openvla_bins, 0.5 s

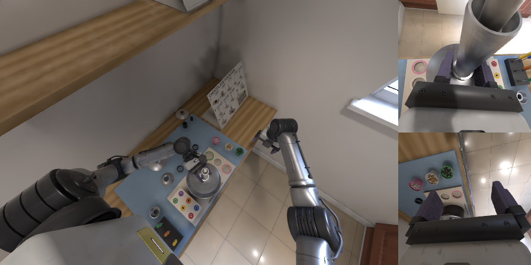R 335 61 683, 0 47 88, 77 57 -30, 94. L 25 200 614, 57 82 8, -77 57 -30, 41. Base. Camera 1662, 0 -47 -88

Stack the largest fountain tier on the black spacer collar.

128 128 128 128 128 128 255 128 147 162 128 128 128 4 128 128 128
